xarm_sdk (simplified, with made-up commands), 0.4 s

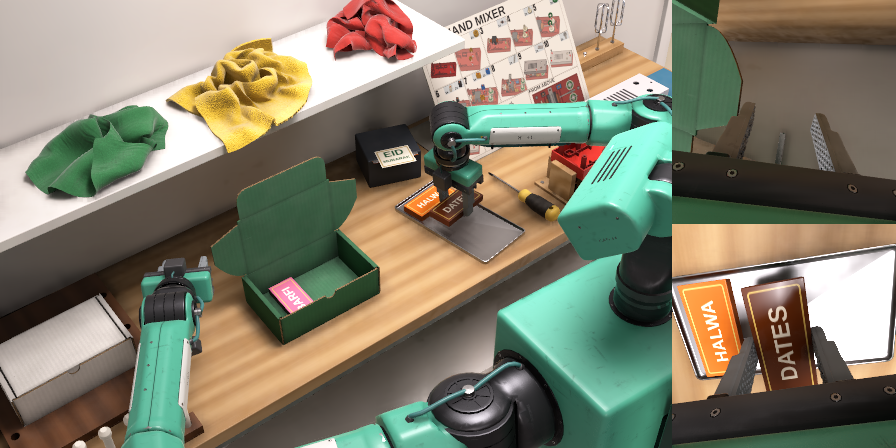R 647 -156 57, 4 -13 -99, -97 -26 -1, 51. L 685 407 159, 83 -41 -37, 45 90 -1, 55. Base. Camera -438 686 1211, 67 -35 -66, -51 -86 -6
right.set_servo_cartesian([646.8, -155.6, 57.4, -179.6, -8.0, -75.0])
right.set_gripper_position(395)
left.set_servo_cartesian([684.8, 406.8, 159.0, -179.2, 68.0, 154.3])
left.set_gripper_position(425)
base.move(0.0, 0.0, 0.0)

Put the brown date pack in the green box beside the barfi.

right.set_servo_cartesian([636.7, -86.1, 94.9, -179.8, -8.1, -57.0])
right.set_gripper_position(387)
left.set_servo_cartesian([684.7, 407.2, 159.0, -179.1, 68.0, 154.4])
base.move(0.0, -0.1, 0.0)
